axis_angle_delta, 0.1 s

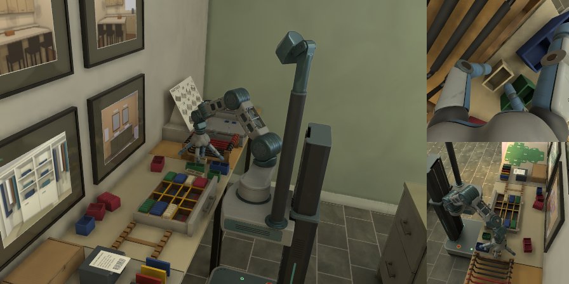R 421 -380 832, -6 -6 -100, -1 100 -6, 44, tips 0 -32 157, 124 0 138, 0 31 157, -124 0 138. Base. Camera -83 1344 1749, 22 -88 -41, -96 -28 7

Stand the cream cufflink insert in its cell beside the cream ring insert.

position: 0.0 0.0 0.0; gripper: 3.6; thumb: 0.0 0.5 0.0; index: 0.0 0.0 0.0; middle: 0.0 -0.4 0.0; ring: 0.0 0.0 0.0
base: 0.0 0.0 0.0
